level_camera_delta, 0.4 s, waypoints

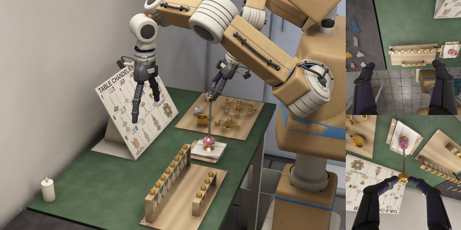R 137 705 1532, -46 89 -3, 5 0 -100, 20, tips 0 -19 146, 0 18 146. L -76 600 1225, 0 100 0, 38 0 93, 126, tips 0 75 146, 0 -74 147. Base. Camera 934, 0 45 89, 100 0 0

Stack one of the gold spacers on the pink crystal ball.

R500602500500500500485t500509497i500487495 L500500500 B500500500
